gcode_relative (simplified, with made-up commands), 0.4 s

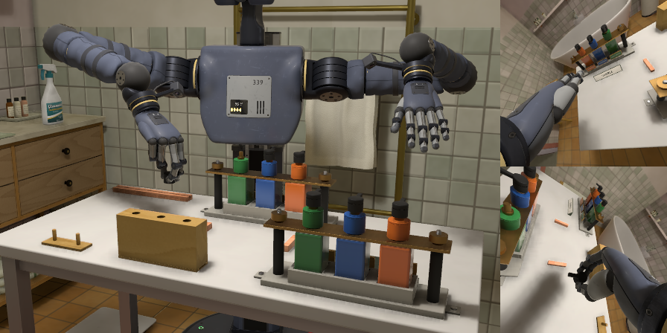R 534 -115 978, 0 -1 -100, 65 76 0, 15, tips 15 32 123, 24 63 125, 7 62 125, -10 41 57, -21 41 52. L 472 388 1042, 0 0 -100, -100 0 0, 30, tips 55 -103 75, 27 -143 97, 5 -153 102, -18 -145 97, -40 -123 85. Base. Camera 1655 211 1277, -96 -13 -24, -13 99 0

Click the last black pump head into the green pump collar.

T1 G91 G1 X-58.2 Y63.1 Z31.0 A0.2 B0.0 C2.6 S0.0
T1 M100 (thumb) 0.0 -5.3 2.1
T1 M100 (index) 0.6 2.3 1.1
T1 M100 (middle) -0.1 2.8 0.8
T2 G91 G1 X0.4 Y0.1 Z0.2 A0.0 B0.0 C0.0 S29.8
